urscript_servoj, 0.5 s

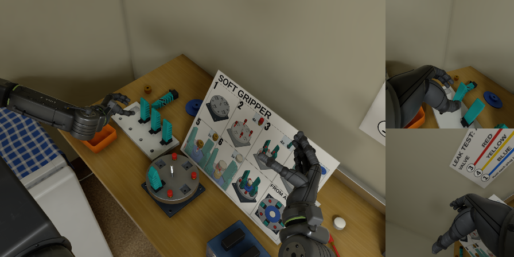R joints 9 53 3 116 107 -31 62, 515 -230 443, 17 97 17, 98 -15 -15, 81, tips 13 -10 103, 18 89 104, 3 90 105, -11 90 102, -24 88 86. L joints 35 60 -74 116 -10 -77 166, 513 291 136, 74 -24 -63, -31 -95 0, 38, tips 13 -14 105, 20 -64 105, 6 -64 106, -8 -34 56, -18 -33 50. Torso joints 918. Base. Camera 118 -403 998, 43 45 -78, 72 -69 0
servoj([0.1504, 0.9304, 0.0531, 2.0318, 1.8616, -0.5403, 1.0831]) # right
rq_move(0) # right
set_thumb([0.013, -0.010, 0.103]) # right
set_index([0.018, 0.089, 0.104]) # right
set_middle([0.003, 0.090, 0.105]) # right
set_ring([-0.011, 0.090, 0.102]) # right
set_little([-0.024, 0.088, 0.086]) # right
servoj([0.6152, 1.0507, -1.2875, 2.0302, -0.1797, -1.3440, 2.8920]) # left
rq_move(135) # left
set_thumb([0.013, -0.014, 0.105]) # left
set_index([0.020, -0.064, 0.105]) # left
set_middle([0.006, -0.064, 0.106]) # left
set_ring([-0.008, -0.034, 0.056]) # left
set_little([-0.018, -0.033, 0.050]) # left
set_torso([0.918])
set_base([0.000, 0.000, 0.0000])

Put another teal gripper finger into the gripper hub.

servoj([0.1523, 0.9306, 0.0522, 2.0312, 1.8618, -0.5404, 1.0839]) # right
servoj([0.1818, 0.6837, -0.6356, 1.9021, -0.3843, -1.4304, 2.5718]) # left
rq_move(134) # left
set_ring([-0.008, -0.034, 0.055]) # left
set_little([-0.017, -0.033, 0.049]) # left
set_base([0.000, 0.000, -0.0002])
